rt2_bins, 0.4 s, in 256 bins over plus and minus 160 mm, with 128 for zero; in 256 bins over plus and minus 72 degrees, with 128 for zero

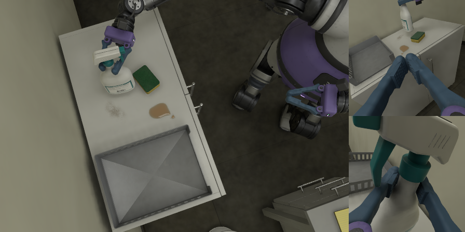R 471 -670 236, 98 16 -8, 16 -99 0, 24. L 313 -140 237, 27 -94 -21, -96 -27 0, 0. Camera 683 -347 1046, -20 -9 -98, -44 90 0

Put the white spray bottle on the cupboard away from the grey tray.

0 134 55 118 128 128 111 254 128 128 128 128 128 128 255
